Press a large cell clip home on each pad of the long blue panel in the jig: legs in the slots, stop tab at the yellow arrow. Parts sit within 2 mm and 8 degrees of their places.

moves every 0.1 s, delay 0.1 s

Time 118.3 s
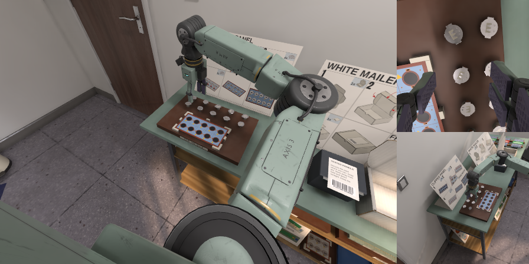C550 R492605389503600507549492587051e551560322

R482518513494473502500
R491512507498485501500
R498508502
R500503500
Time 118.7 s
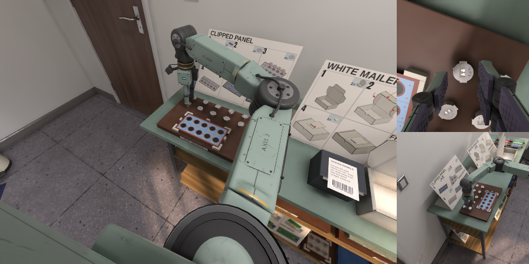C550 R486612394500600500517500599034e545564326

hold
hold
hold
R500505500
R500510500
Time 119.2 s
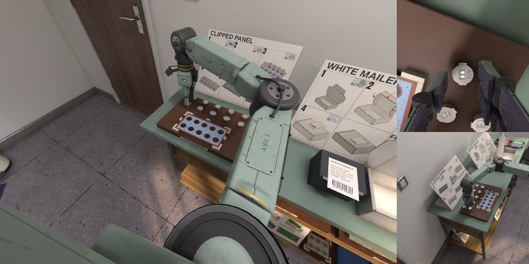C550 R486613394500600500517500599034e545564326

R500510500499500500500
R500506500
hold
R500501500500500500483
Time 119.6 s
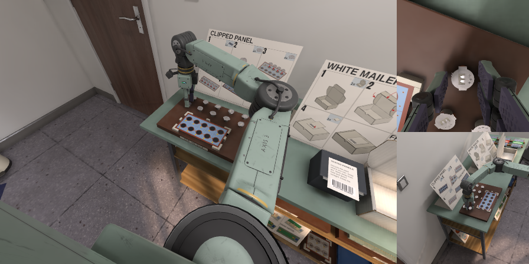C550 R486616394500600500517500599034e545565327

R500501500
hold
hold
hold
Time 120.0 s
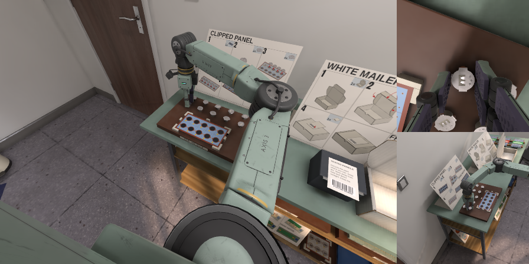C550 R486616394500600500517500599025e545565327

hold
hold
R500500500500500500490
R500499500
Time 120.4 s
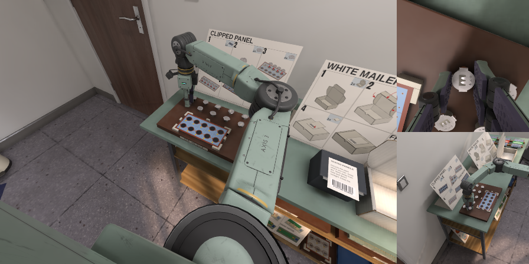C550 R486616394500600500517500599025e545565327

R500494500
R500490498500501500500
R501488488500505500500
R503490475500510500500
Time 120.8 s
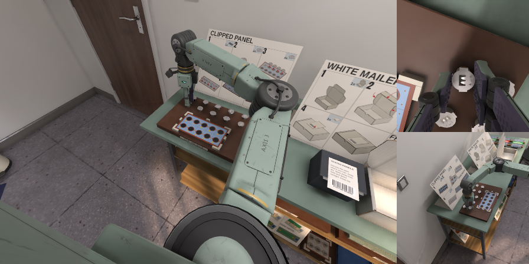C550 R486614393500600500518500598024e546564326

R504494461500516500500
R504498452500520500500
R504503456499518500500
R503506468498513501500
